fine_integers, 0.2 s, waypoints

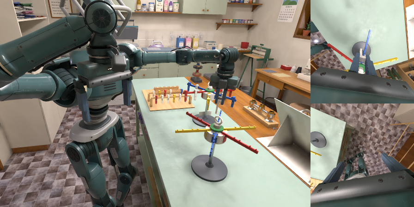R 331 -345 1290, -1 0 -100, -35 -94 0, 110. L 575 152 1149, -1 0 -100, 100 -2 -1, 16. Base. Camera 602 -693 1511, -34 83 -44, 92 39 3
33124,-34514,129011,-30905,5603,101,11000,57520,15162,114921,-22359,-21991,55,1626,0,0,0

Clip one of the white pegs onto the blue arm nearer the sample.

33080,-34431,129047,-30903,5602,104,11000,58148,14475,114802,-22340,-22170,-5,0,-2,5,0
